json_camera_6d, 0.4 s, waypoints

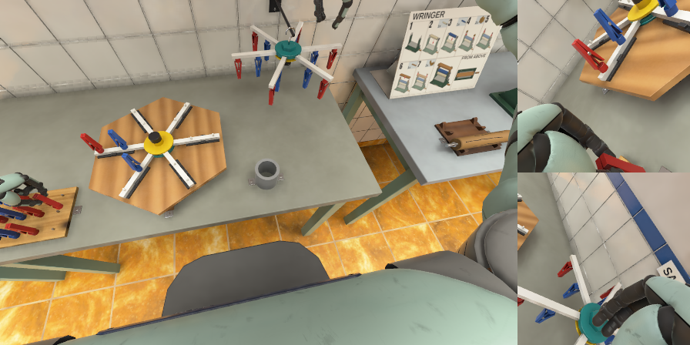R 153 -337 455, -2 47 88, -71 -62 32, 26, tips 13 20 105, 18 59 105, 3 59 105. L -535 62 505, -2 48 88, -14 87 -48, 1, tips 13 -30 104, 13 -49 105, 6 -37 54. Base. Camera 588, 2 -48 -88
{"right": {"position": [0.153, -0.337, 0.455], "rotation": [-0.700, 0.622, -0.349, -0.714, -0.622, 0.322], "gripper": 0.026, "thumb": [0.013, 0.020, 0.105], "index": [0.018, 0.059, 0.105], "middle": [0.003, 0.059, 0.105]}, "left": {"position": [-0.535, 0.062, 0.505], "rotation": [0.990, 0.131, -0.052, -0.140, 0.868, -0.476], "gripper": 0.001, "thumb": [0.013, -0.030, 0.104], "index": [0.013, -0.049, 0.105], "middle": [0.006, -0.037, 0.054]}, "base": [0.000, 0.000, 0.000]}

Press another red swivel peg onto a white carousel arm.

{"right": {"position": [0.153, -0.337, 0.455], "rotation": [-0.700, 0.623, -0.349, -0.714, -0.622, 0.322], "gripper": 0.025, "thumb": [0.013, 0.020, 0.105], "index": [0.018, 0.059, 0.105], "middle": [0.003, 0.059, 0.105]}, "left": {"position": [-0.487, 0.045, 0.490], "rotation": [0.827, 0.501, -0.255, -0.562, 0.725, -0.398], "gripper": 0.000, "thumb": [0.014, -0.043, 0.100], "index": [0.015, -0.037, 0.100], "middle": [0.006, -0.037, 0.054]}, "base": [0.000, 0.000, 0.000]}
